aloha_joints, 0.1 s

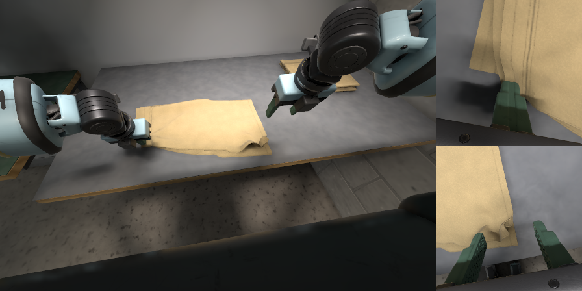R joints 138 54 -99 122 83 -81 68, 500 -232 951, 34 1 -94, 0 -100 -1, 60. L joints 130 42 -112 111 69 -66 75, 553 192 831, 37 0 -93, -1 -100 -1, 0. Torso joints 353. Base. Head -9 54. Camera 204 -11 1243, 58 -9 -81, -15 -99 0
[2.263, 0.728, -1.947, 1.938, 1.198, -1.159, 1.312, 0.00, 2.416, 0.950, -1.726, 2.134, 1.454, -1.418, 1.196, 0.55, 0.353, 0.000, 0.000, 0.000, -0.151, 0.949]

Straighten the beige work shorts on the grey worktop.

[2.255, 0.729, -1.948, 1.935, 1.191, -1.151, 1.314, 0.00, 2.416, 0.950, -1.726, 2.134, 1.454, -1.418, 1.196, 0.55, 0.353, 0.000, 0.000, 0.000, -0.150, 0.950]
